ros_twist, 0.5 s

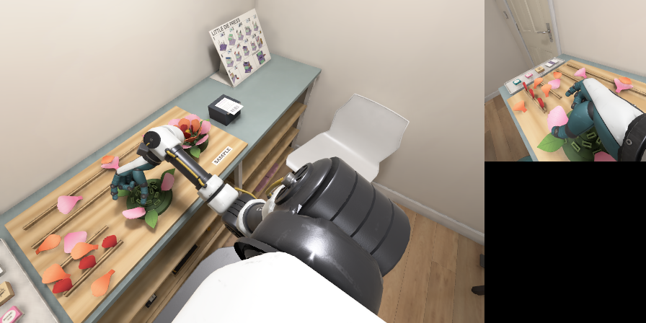R 483 -86 129, -31 62 -72, 88 48 3, 50, tips 15 2 124, 15 92 125, 6 43 74, -10 40 65, -21 40 59. Base. Head -53 53. Camera 37 -63 691, 36 -48 -80, -80 -60 0

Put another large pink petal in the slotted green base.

twist: {linear: {x: 0.000, y: 0.001, z: 0.035}, angular: {x: 0.00, y: 0.00, z: 0.01}}
gripper: {position: 0.039}
thumb: {thumb_x: 0.000, thumb_y: 0.009, thumb_z: 0.000}
index: {index_x: 0.000, index_y: -0.010, index_z: 0.000}
middle: {middle_x: 0.000, middle_y: 0.000, middle_z: -0.003}
ring: {ring_x: -0.001, ring_y: 0.000, ring_z: -0.001}
little: {little_x: 0.001, little_y: -0.002, little_z: 0.000}
cmd_vel: {linear: {x: 0.000, y: 0.000}, angular: {z: 0.000}}
head: {pan: 0.00, tilt: 0.00}
